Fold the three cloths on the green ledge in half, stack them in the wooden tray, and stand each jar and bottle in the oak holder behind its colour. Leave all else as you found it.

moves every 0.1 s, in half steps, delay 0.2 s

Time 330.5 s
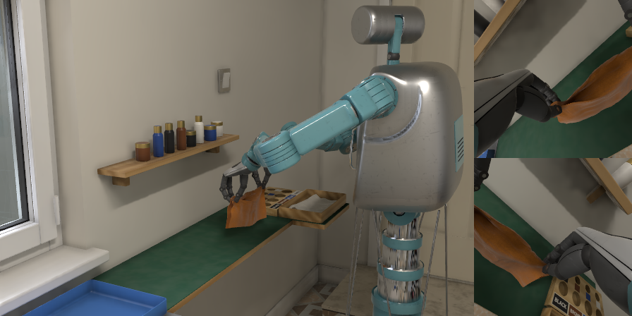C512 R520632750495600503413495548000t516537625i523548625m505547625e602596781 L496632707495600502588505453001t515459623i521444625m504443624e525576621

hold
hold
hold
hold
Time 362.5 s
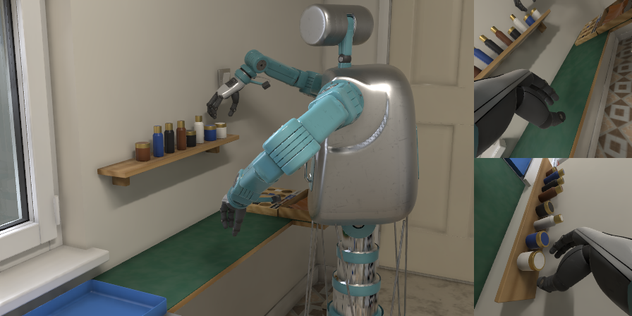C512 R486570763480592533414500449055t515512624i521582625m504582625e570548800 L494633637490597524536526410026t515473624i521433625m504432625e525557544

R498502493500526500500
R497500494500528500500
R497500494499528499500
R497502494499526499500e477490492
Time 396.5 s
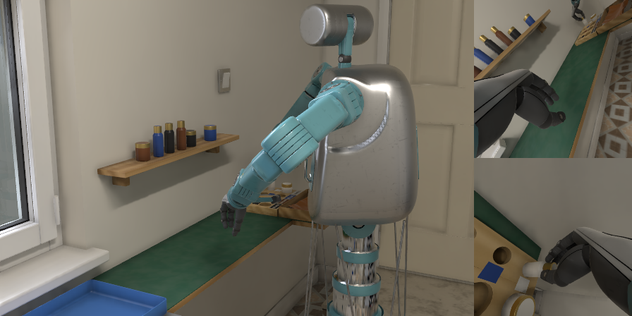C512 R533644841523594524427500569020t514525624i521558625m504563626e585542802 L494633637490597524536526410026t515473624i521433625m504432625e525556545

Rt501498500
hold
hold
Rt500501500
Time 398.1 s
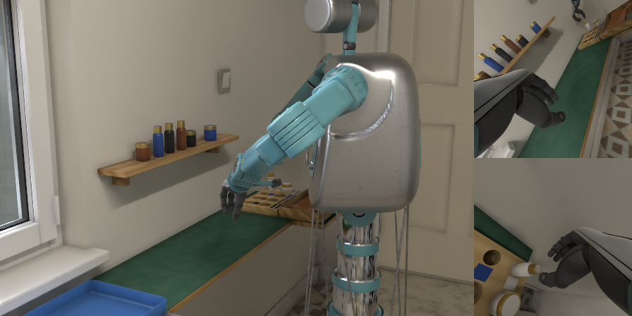C512 R533631841523594524427500569037t515521624i521572626m504573626e588530802 L494620637490597524535526410026t515473624i521433625m504432625e528546544

R500460500e483448495 L500462500e506466500
R500464500e480450495 L500464500e508470500
R500472500e473454493 L500470500e507472501
R500484500e477470495 L499484499e506484503
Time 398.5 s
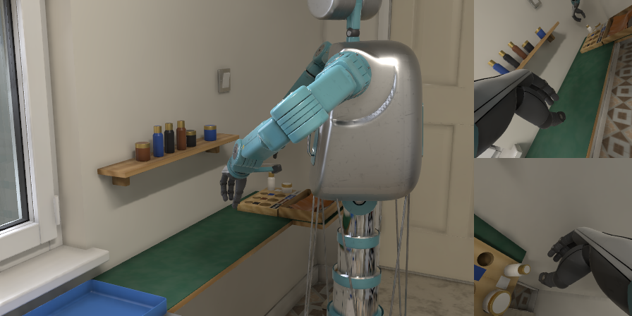C512 R533622841523594524427500569037t515521624i521572626m504573626e584518800 L494611637490597524535526410026t515473624i521433625m504432625e530538544

hold
hold
hold
hold
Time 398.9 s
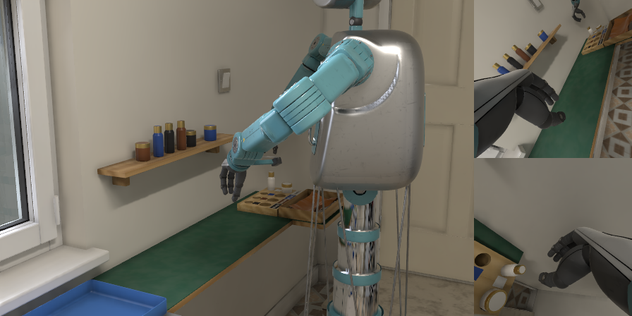C512 R533619841523594524427500569037t515521624i521572626m504573626e581515800 L494608637490597524535526410026t515473624i521433625m504432625e530536544

hold
hold
R504498501
R513494504500498497500
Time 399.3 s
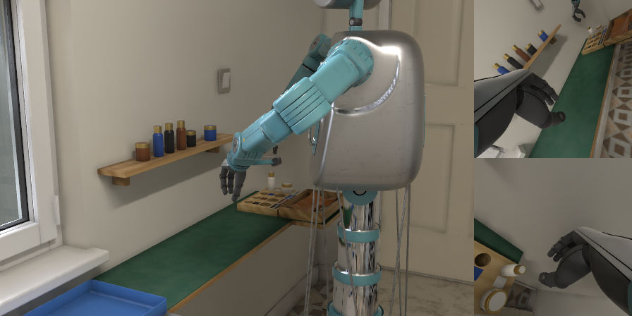C512 R533619841523594524427500569037t515521624i521572626m504573626e581515800 L494608637490597524536526410026t515473624i521433625m504432625e530536544

R520492505501498496500
R526490505501496493500
R534492502503494491500
R538494498501494490500e544500504
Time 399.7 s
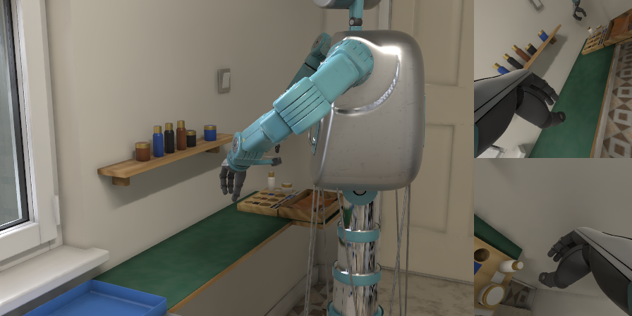C512 R537618842525594525426502568037t515521624i521572626m504573626e585513800 L494608637490597524536526410026t515473624i521433625m504432625e530536544

R541496492498492490500e548502502
R542502485497490489500e547502501
R538508473494486489500e548512499
R532516461493484487500e551520496
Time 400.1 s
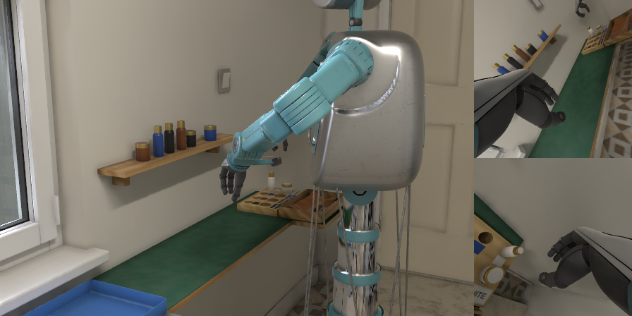C512 R546617840530592526423508563037t515521624i521572626m504573626e594514801 L494608637490597524536526410026t515473624i521433625m504432625e531536544

R523522447491480489500e550528501
R513528432487476490500e547536498
R499530418484472493500e540542497
R480532406484466496500e534550491
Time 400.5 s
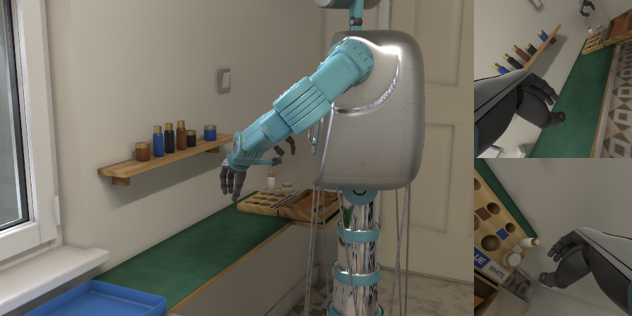C512 R551621829534591525415518550037t515521624i521572626m504573626e605519801 L494608637490597524535526410026t515473624i521433625m504432625e530536544

R465528393484462499500e525562488 L500500500
R450522382484458502500e507562490
R435512375485452504500e496558490
R426504370487448507500e484560490
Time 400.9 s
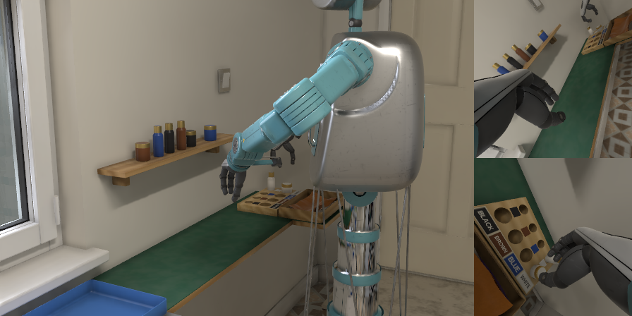C512 R545627807529593523406524523037t515521624i521572626m504573626e610531799 L494608637490597524536526410026t515473624i521433625m504432625e531536544

R422492365490446510500e474558489
R420480370493444513500e466552489
R423470372495444514500e462548488
R429462378497446517500e457542489
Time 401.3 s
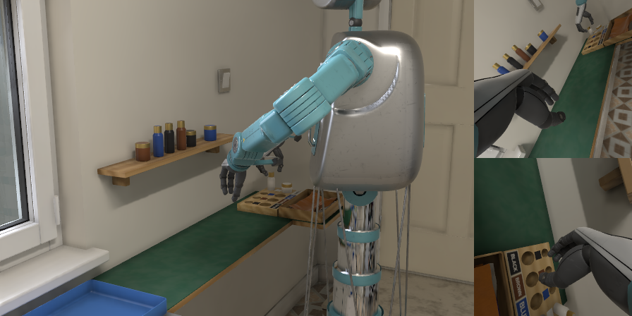C512 R528626778513596525403518482037t515521624i521572626m504573626e605544796 L494608637490597524536526410026t515473624i521433625m504432625e531536544

R435456386499448518500e455534489
R445456396502452518500e453526491
R455456409503456517500e455520489
R463458420504462515500e459514491
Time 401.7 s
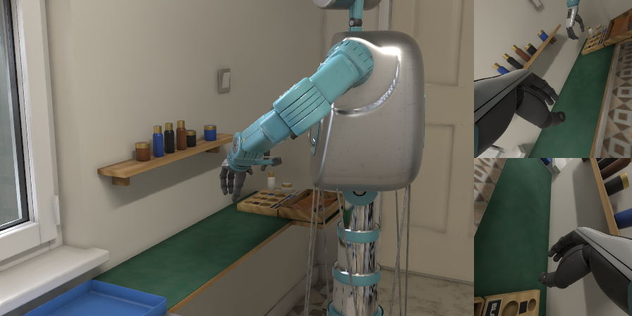C512 R513618754491596526416506447037t515521624i521572626m504573626e596552794 L494608637490597524536526410026t515473624i521433625m504432625e530536544

R472464434504468513500e463510492
R479470447503474511500e472506495
R487478462503480508500
R491486477501488504500
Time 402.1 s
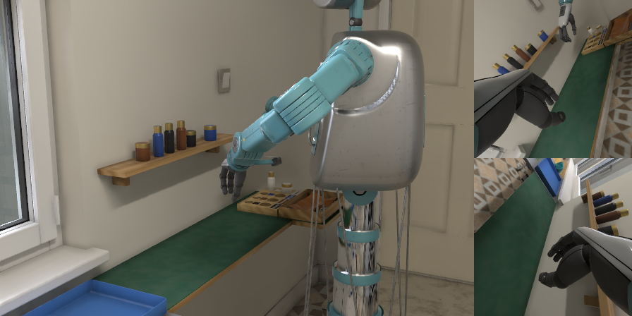C512 R506610739475594525431501428037t515521624i521572626m504573626e588554792 L494608637490597524536526410026t515473624i521433625m504432625e530536544

R497494492
hold
hold
R499494501i500501499
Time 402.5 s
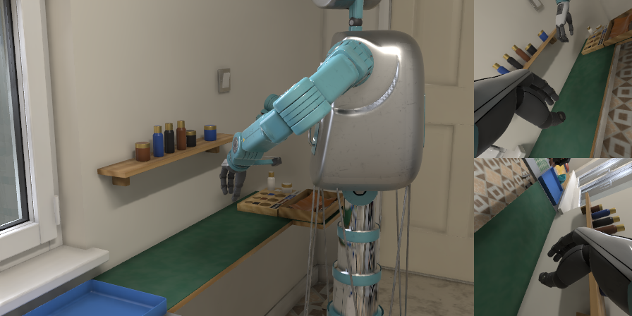C512 R505608736472593524435500424037t515521624i521572626m504573626e586555792 L494608637490597524536526410026t515473624i521433625m504432625e530536544

R496486501t500494500i500506499m501506499
R496476501501502501500t500490500i500510500m501510500
R493470502500504503500
R489460503499504501500
R487452504500506500500
